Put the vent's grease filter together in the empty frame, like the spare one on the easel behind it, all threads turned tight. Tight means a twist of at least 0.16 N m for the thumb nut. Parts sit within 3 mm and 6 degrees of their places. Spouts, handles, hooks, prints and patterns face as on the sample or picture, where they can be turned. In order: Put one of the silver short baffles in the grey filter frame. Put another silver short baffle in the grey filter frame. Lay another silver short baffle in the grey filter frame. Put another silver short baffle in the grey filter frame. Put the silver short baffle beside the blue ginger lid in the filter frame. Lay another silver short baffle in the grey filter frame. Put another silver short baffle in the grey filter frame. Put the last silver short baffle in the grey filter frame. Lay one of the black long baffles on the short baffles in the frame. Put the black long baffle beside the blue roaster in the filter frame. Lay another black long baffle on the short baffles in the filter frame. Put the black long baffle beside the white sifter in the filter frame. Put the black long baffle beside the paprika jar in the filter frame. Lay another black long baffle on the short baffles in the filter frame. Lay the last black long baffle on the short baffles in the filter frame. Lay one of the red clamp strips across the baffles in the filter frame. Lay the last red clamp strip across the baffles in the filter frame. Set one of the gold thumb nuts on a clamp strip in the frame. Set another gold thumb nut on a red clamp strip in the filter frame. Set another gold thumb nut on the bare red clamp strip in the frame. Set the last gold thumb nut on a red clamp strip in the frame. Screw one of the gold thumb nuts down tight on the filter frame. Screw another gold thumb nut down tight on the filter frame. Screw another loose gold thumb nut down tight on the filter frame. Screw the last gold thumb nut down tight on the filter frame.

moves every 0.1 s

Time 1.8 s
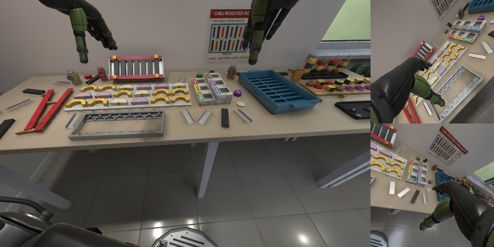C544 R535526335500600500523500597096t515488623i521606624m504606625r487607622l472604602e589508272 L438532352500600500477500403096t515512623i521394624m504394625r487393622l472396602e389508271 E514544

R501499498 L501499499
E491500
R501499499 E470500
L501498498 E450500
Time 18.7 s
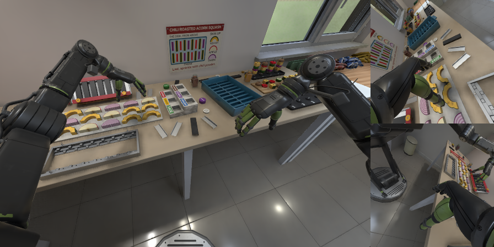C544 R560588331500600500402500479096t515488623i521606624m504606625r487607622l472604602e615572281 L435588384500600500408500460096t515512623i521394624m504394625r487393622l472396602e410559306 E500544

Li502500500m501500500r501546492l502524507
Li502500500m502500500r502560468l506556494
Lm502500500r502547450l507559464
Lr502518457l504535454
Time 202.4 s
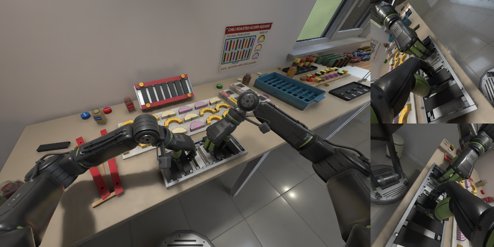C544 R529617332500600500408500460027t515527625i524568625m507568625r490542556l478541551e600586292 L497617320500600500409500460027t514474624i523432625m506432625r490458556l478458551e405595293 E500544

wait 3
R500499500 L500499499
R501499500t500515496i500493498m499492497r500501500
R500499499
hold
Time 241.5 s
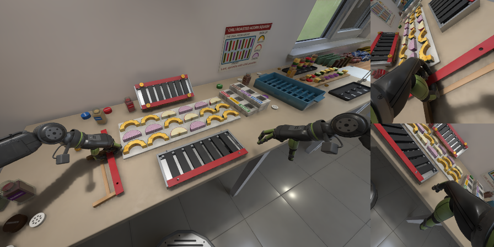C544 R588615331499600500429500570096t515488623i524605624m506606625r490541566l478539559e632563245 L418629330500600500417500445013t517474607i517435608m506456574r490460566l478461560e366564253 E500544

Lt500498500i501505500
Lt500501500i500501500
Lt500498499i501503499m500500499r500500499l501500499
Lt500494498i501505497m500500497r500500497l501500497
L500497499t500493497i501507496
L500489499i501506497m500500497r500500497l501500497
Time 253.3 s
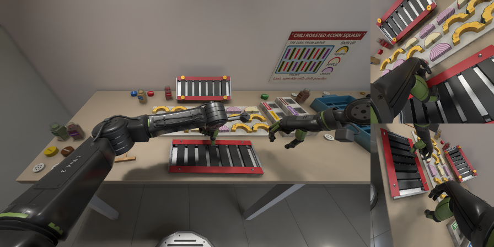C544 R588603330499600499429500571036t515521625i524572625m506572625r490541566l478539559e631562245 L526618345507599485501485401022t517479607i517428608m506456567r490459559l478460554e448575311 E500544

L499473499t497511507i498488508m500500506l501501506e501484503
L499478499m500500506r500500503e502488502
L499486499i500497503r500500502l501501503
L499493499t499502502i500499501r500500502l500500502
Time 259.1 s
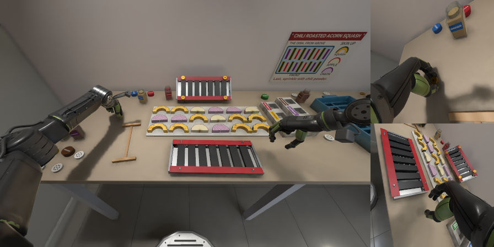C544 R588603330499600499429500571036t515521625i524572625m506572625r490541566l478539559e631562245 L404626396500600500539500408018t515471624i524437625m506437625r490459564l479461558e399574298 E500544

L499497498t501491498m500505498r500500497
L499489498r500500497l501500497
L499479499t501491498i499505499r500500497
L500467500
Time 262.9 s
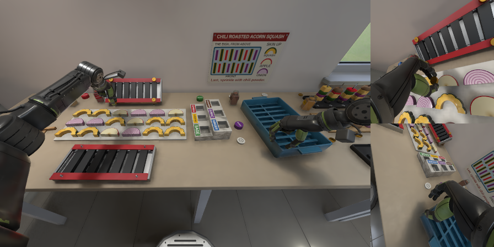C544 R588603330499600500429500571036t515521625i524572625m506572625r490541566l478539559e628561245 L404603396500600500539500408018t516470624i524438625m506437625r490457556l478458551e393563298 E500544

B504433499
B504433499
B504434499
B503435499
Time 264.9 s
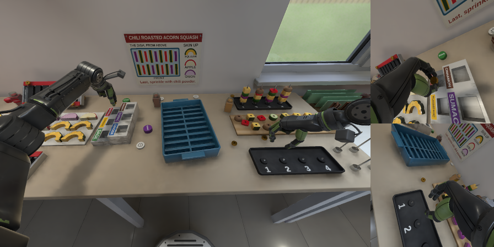C544 R588603330499600499429500571036t515521625i524572625m506572625r490541566l478539559e630561244 L404603396500600500539500408018t515470624i524438625m506437625r490457556l478458551e395563298 E500544

B501482500
B501486500
B501490500
B500495500
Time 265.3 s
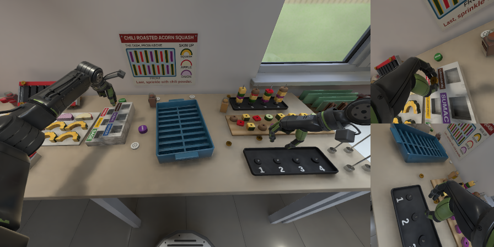C544 R588603330499600499429500571036t515521625i524572625m506572625r490541566l478539559e631562245 L404603396500600500539500408018t515470624i524438625m506437625r490457556l478458551e396563298 E500544

hold
hold
hold
hold
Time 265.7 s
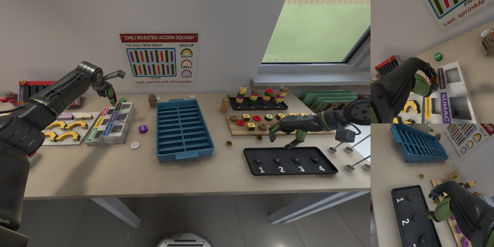C544 R588603330499600500429500571036t515521625i524572625m506572625r490541566l478539559e632561245 L404603396500600500539500408018t515470624i524438625m506437625r490457556l478458551e397563299 E500544

hold
hold
hold
hold
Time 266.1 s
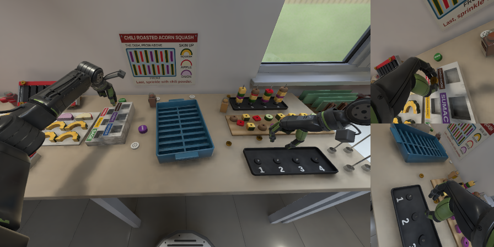C544 R588603330499600499429500571036t515521625i524572625m506572625r490541566l478539559e631561245 L404603396500600500539500408018t515470624i524438625m506437625r490457556l478458551e397563298 E500544

R499495505500494500500
R499491513500488500500
R499492522500480500500
R499496528500474500500
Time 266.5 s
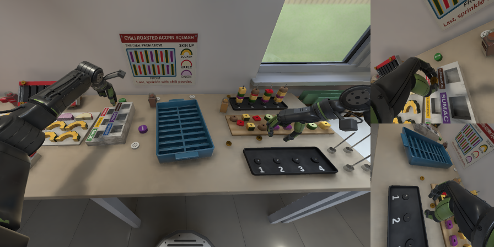C544 R588601338499600499415500553036t515521625i524572625m506572625r490541566l478539559e629569255 L404603396500600500539500408018t515470624i524438625m506437625r490457556l478458551e397563299 E500544

R498498530501471500500
R497500530501470499500
R498508529501471499500
R498517526500474500500
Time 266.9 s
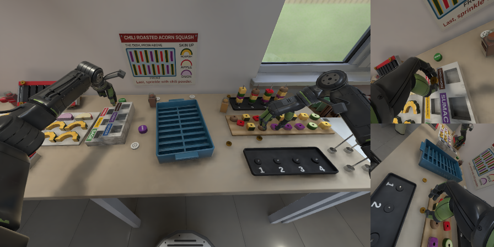C544 R588604351499600500401499512036t515521625i524572625m506572625r490541566l478539559e617575278 L404603396500600500539500408018t515470624i524438625m506437625r490457556l478458551e397563298 E500544

R499527517500481499500
R499532509501489499500
R500527502
R501517499
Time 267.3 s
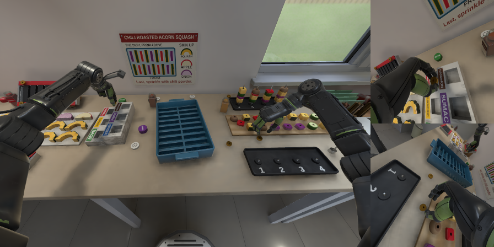C544 R587616355500600500400500497036t515521625i524572625m506572625r490541566l478539559e609578286 L404603396500600500539500408018t515470624i524438625m506437625r490457556l478458551e397563298 E500544

R501508498
R500502499500500500500
hold
Lt502487497
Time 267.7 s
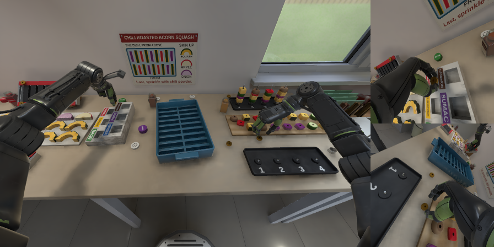C544 R587617355500600500400500497036t515521625i524572625m506572625r490541566l478539559e609579287 L404603396500600500539500408018t515470624i524438625m506437625r490457556l478458551e397563298 E500544

hold
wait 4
R500499498
hold
hold
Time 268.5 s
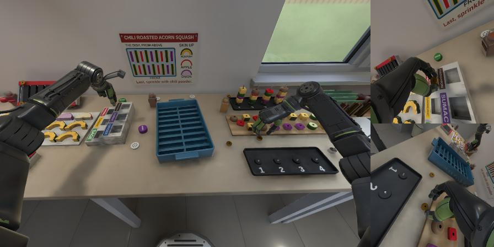C544 R588617355500600500400500497036t515521625i524572625m506572625r490541566l478539559e609579286 L404603396500600500539500408018t515470624i524438625m506437625r490457556l478458551e397563298 E500544

R500499499
R500500499
R500506499
R500512499
R500514499
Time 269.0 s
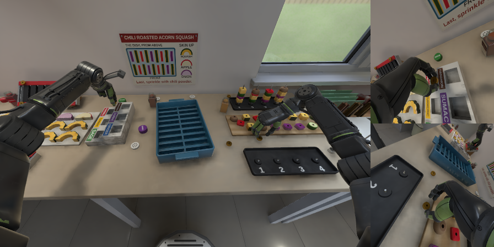C544 R588621355500600500400500497036t515521625i524572625m506572625r490541566l478539559e608580286 L404603396500600500539500408018t515470624i524438625m506437625r490457556l478458551e397563298 E500544

R500513499t500505500i500495500m500495500
R500511499
R500509499t500505500i500495500m500495500
Rt500505500i500495500m500495500
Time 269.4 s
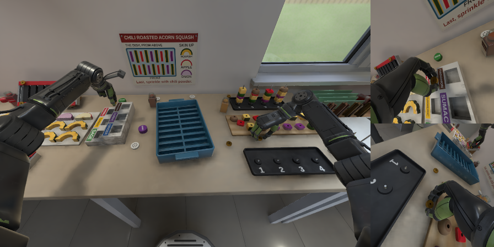C544 R588626355500600500400500497025t515527625i524566625m506567625r490541566l478539559e608582286 L404603396500600500539500408018t515470624i524438625m506437625r490457556l478458551e397563298 E500544

R499500498t500505500i500495500m500495500
R499499498t500505500i500495500m500495500
Rt500501500i500499500m500499500
R500500499t500507498i500498499m500498499
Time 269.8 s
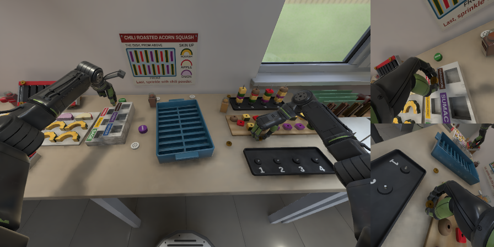C544 R588626355500600500400500497021t515528625i524563626m506564626r490541566l478539559e608582286 L404603396500600500539500408018t515470624i524438625m506437625r490457556l478458551e397563298 E500544

Rt501513496i499495498m500495497r500500497l501500498
Rt501516495i499493498m499493497
Rt501514496r500500497l501501497
R499497499t501514496i499492498m500492497r500500497
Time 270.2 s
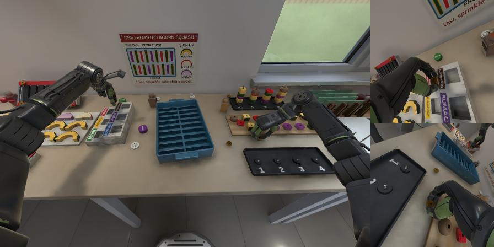C544 R588626355500600500400500497018t515530624i524563625m506564625r490541562l479540556e607583286 L404603396500600500539500408018t515470624i524438625m506437625r490457556l478458551e397563298 E500544

R500489499l500500498e501493502
R500479499r500500497l500500498
R500468499
R499460499t502514496r500501497l500501498
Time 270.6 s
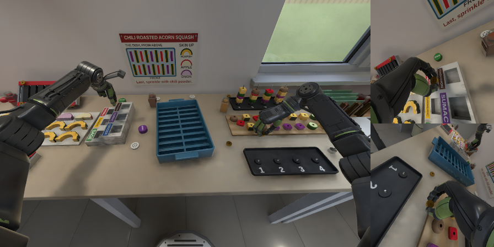C544 R588616355500600500400500497018t515530624i524562625m507564625r490540559l479540554e609579286 L404603396500600500539500408018t515470624i524438625m506437625r490457556l478458551e397563298 E500544

R500462499
R500468499r500501498l500501498
R500478499
R499485499
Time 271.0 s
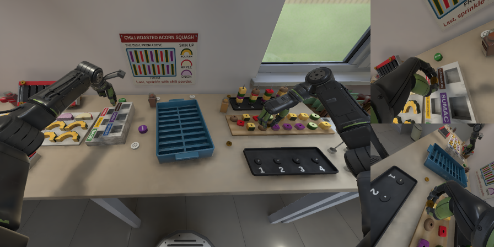C544 R588604355500600500400500497018t515530624i524562625m507564625r490542557l478541552e609574288 L404603396500600500539500408018t515470624i524438625m506437625r490457556l478458551e397563298 E500544

Rr499501499l500500499
R499497498
hold
R500499499
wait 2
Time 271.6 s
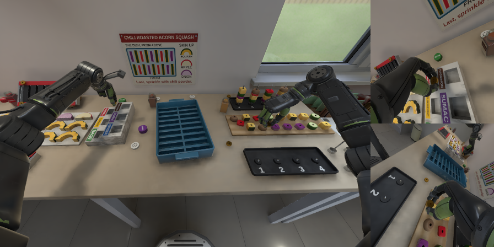C544 R588603355500600500400500497018t515530624i524562625m507564625r490542556l478541551e609573288 L404603396500600500539500408018t515470624i524438625m506437625r490457556l478458551e397563298 E500544

B500504502
B500512507
B499520512
B498528517
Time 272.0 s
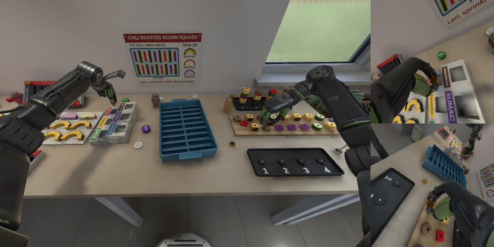C544 R587604355499600500400499497018t515530624i524562625m507564625r490542556l478541551e607573288 L403603396499600500539500408018t515470624i524438625m506437625r490457556l478458551e395563298 E500544

B498536521
B498543525
B497549529
B496554532
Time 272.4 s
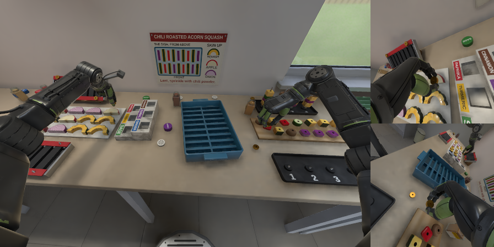C544 R587603355500600500400500497018t515530624i524562625m507564625r490542556l478541551e608573288 L403603395500600500539500408018t515470624i524438625m506437625r490457556l478458551e396563298 E500544

B496558534
B496561536
B496563538
B495565539
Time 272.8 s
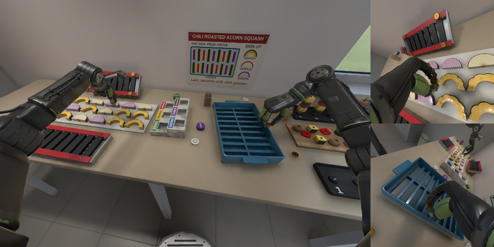C544 R588603355500600500400500497018t515530624i524562625m507564625r490542556l478541551e609573288 L404603395500600500539500408018t515470624i524438625m506437625r490457556l478458551e396563298 E500544

B495565539
Rt503514496m499493498r500501499 B496564538
B496563538
B496560536
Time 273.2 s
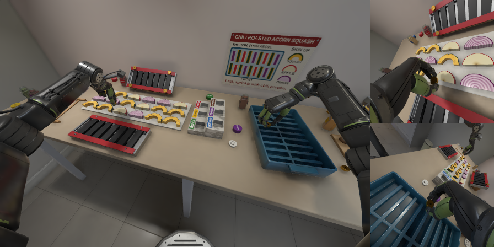C544 R588603355500600500400500497018t516530624i524562626m506563625r490543556l478541551e609573288 L404603395500600500539500408018t515470624i524438625m506437625r490457556l478458551e397563298 E500544

B496555533
R501499498501500500500 B497551530
R503499498 B497546527
B498539523
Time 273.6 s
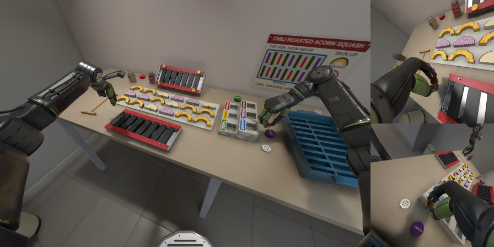C544 R588603355500600500400500497018t516530624i524563626m506563625r490543556l478541551e610573288 L404603396500600500539500408018t515470624i524438625m506437625r490457556l478458551e398563298 E500544

B498532519
B499524515
B499516510
B500508505
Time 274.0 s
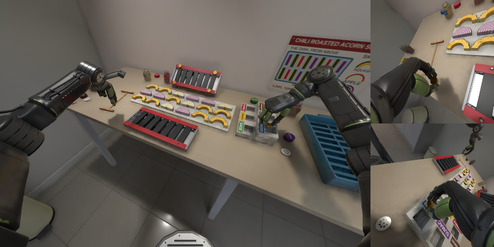C544 R589603355500600500400500497018t516530624i524563626m506563625r490543556l478541551e611573288 L405603396500600500539500408018t515470624i524438625m506437625r490457556l478458551e398563298 E500544

Lt501487496i498507498m501505499
Rt500514496i498492497
hold
hold
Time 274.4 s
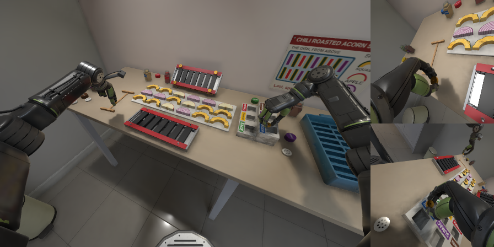C544 R588603355500600500400500497018t515530624i524562625m506563625r490543556l478541551e609573288 L404603396500600500539500408018t515470624i523437625m507436626r490457556l478458551e396563298 E500544

hold
R486493497500502500500 L504494493500506500500
R473489495500504500500 L512488487500513500500
R457489493500506500500 L520489480500520499500
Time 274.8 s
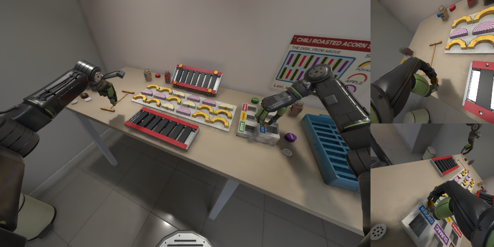C544 R582601354500600500400500500018t515530624i524562625m506563625r490543556l478541551e610574287 L407601393499600500530500405018t515470624i523437625m507436626r490457556l478458551e394563296 E500544

R443492491500508500500 L526494474500526499500
R435494491500509500500 L529498471500530499500m499507497
R434495491500509500500e491507506 L529500471500530499500
R435496491500510500500 L528506472500529499500
